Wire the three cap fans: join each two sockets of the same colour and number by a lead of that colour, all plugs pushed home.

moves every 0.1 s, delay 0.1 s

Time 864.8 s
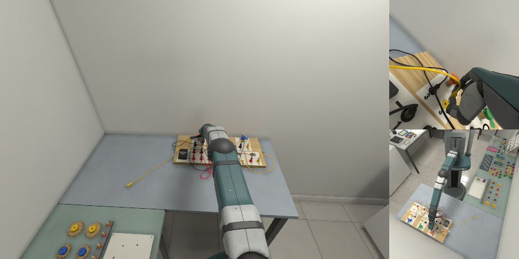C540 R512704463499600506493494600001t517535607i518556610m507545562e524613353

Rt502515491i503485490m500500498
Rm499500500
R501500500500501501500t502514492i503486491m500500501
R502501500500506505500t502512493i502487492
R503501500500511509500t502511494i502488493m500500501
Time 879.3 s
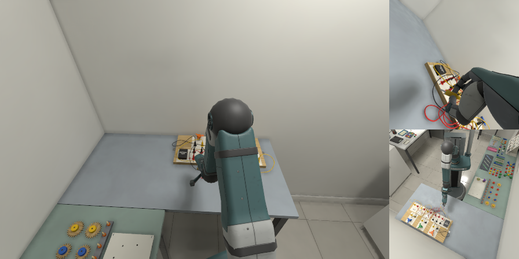C540 R517688398516593533466474590000t518535606i519556607m507545563e526561330

R578500506503502480500
R578500506501503480500
R579500505500503480500
R579500505499502480500
R578500506499502480500
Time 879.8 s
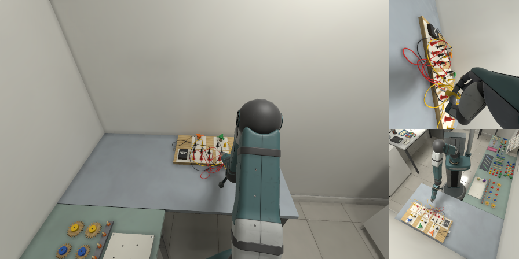C540 R557687401548581535461483591000t518535606i519556607m507545563e543563331

R576501508498501480500
R570502514497500481500
R541504532497496486500
R509506550499493492500
R485508558500492496500
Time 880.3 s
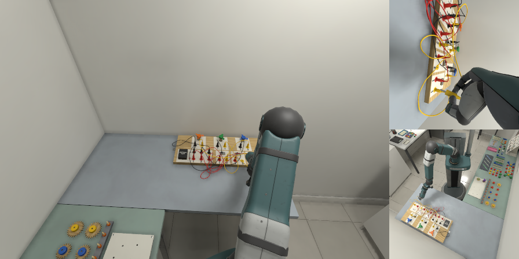C540 R587688411569565534457499590000t518535606i519556607m507545563e553572336

R477510555500492499500
R478517542500494500500
R484525527
R490529514501498500500
R495525505
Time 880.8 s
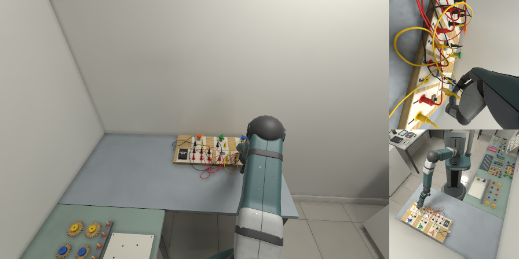C540 R579696432566563540448500585000t518535606i519556607m507545563e550586344

R497515501
hold
hold
hold
hold
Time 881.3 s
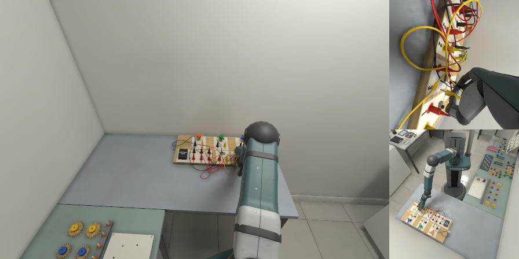C540 R578702433566563541448500585000t518535606i519556607m507545563e550589346

hold
R502501500499505508500
R503502500499510515500
R503504501499508512500t502510495
R501507500
R500508500
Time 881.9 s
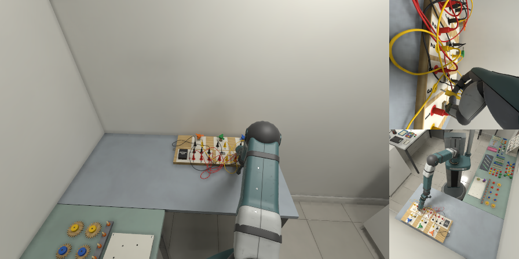C540 R579703433560572534456494590000t518535606i519556607m507545563e551590346

R500506500
R500505500
R499504499
R499504499
R498503499
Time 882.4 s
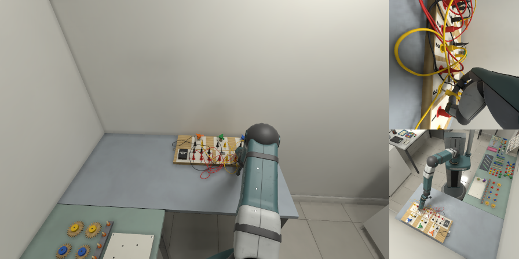C540 R579706433560572534456494590000t519535606i519556607m507545563e551592346

hold
R497501499
R495500498500499499500
R493500496501498498500
R493500496
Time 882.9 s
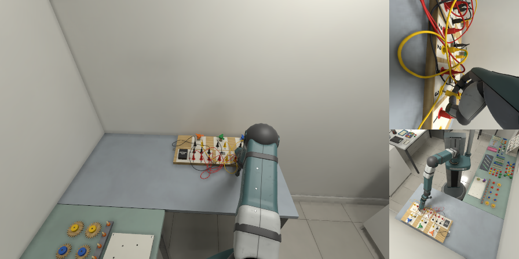C540 R577707432560572535455494589000t518535606i519556607m507545563e550591347

R493502496501498499500
Rt501511495i501490495
R498504499
R500504500
hold
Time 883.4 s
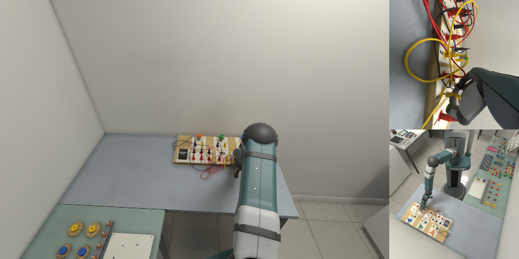C540 R575707431561570537453494588000t516535606i518557608m507545563e549591347

hold
R501502500
R501501500
R501502499
R500504499500500500500
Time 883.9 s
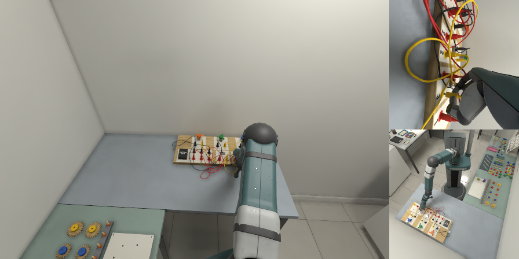C540 R575707431561570537453494588000t516535606i518557608m507545563e549591347

hold
R500505500
hold
hold
R500502499t503513493i503487492
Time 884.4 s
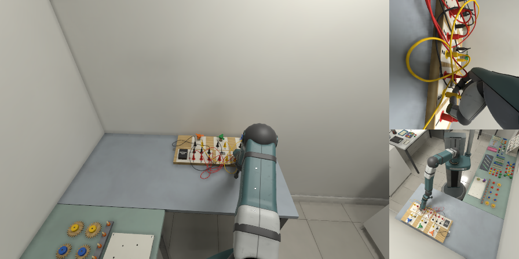C540 R575708431561570537453494588000t516536606i518557608m507545563e549592347

R500501499t505521486i505480485m500500501
R500502499t505526481i506476481
R500504499t505526481
R499507499i506475480
R499510499t505526481m500500499
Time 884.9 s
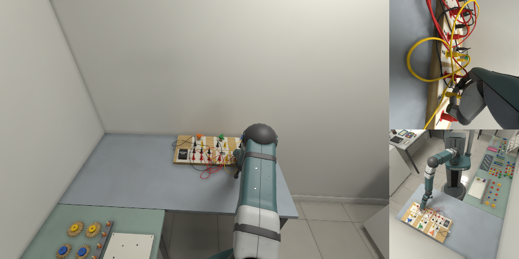C540 R575708431561570537453493588000t516536606i518557608m507545564e550592347

R500511499
R500513499
R500513499
R500514499
hold
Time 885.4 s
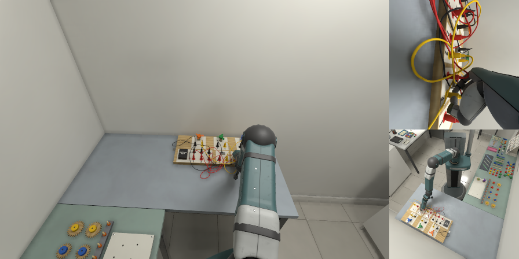C540 R575710431560570537454493588000t515536606i518557608m507545563e549594348

hold
R501504500
R501499500
R501498500t507527481
Rt506527480i506474479
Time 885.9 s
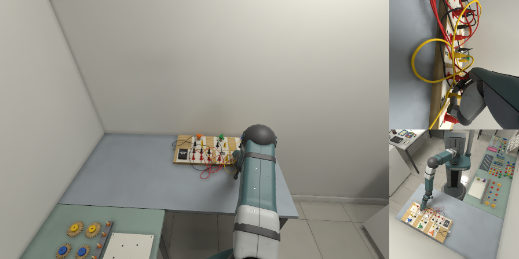C540 R575709431560571537453494588000t516536606i518556609m507545563e549593347

hold
R501499500t506528479i507474478
hold
hold
hold
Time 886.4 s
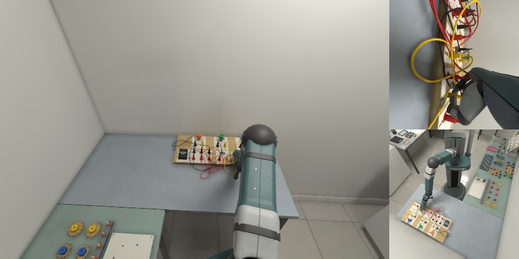C540 R575709431561570537453494588000t516536607i518556609m507545563e549593347

R501502500t506527482i506474481m500500501
R501504500t505513501i502487500m500499504
Rt500485516i497519516m500498508
R501504500t498467517i496535515m500500507
R502504502t499464512i496538509m500500506
R500500499t500468503i497534499m500501505
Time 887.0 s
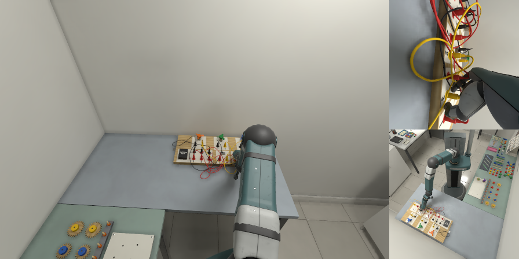C540 R575709431561570537453494588034t512513624i516581626m507544570e549593347

R493494496500499500500t503477498i498527496m500499505
R487485494500499501500t503487498i498526495m499500504
R483476493499501506500t501500500i499524494
R483473491497506513500t500506501m500501500
R488473491496512520500t500507501i501504498
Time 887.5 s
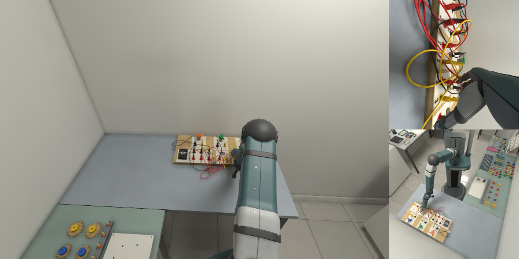C540 R569701427555576534456492590067t515495624i514609622m506544575e547583344

R493474493495517525500i501499501
R495475494494520526500i501495502
R494475493493521526500i501493502
R491473490493519523500i501491502
R487472485493515517500i501492501
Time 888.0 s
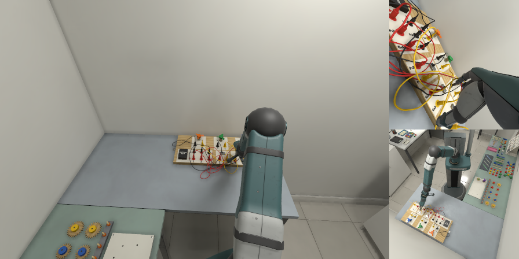C540 R564689422524596511494490599059t515499624i515602624m506544575e545569336

R479475477495500504500i501493501
R473479471497485491500i500495501
R471482470499478484500
R474485472500477484500
R480489479500482487500
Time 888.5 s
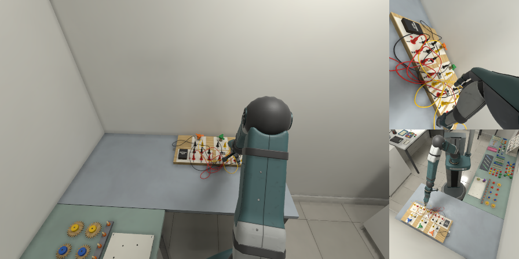C540 R553678408533594512473497596055t515499624i515594625m506544575e539556325

R486493486499488491500
R493497493499494496500
hold
hold
hold
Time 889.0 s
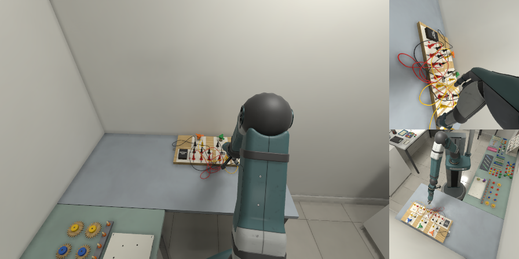C540 R549676404539591516462500593055t515499624i515594625m506544575e537553322

hold
hold
hold
hold
hold
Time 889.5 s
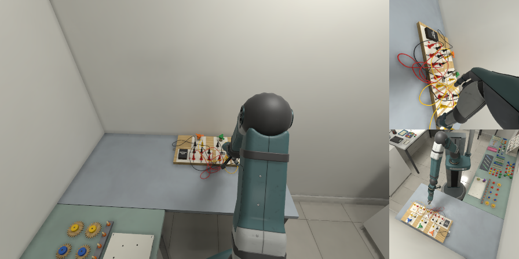C540 R549676404539591516462500593055t515499624i515594625m506544575e537553322

hold
hold
hold
hold
hold
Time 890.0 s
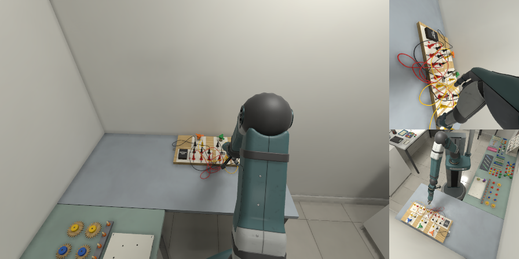C540 R549676404539591516462500593055t515499624i515594625m506544575e537553322

done
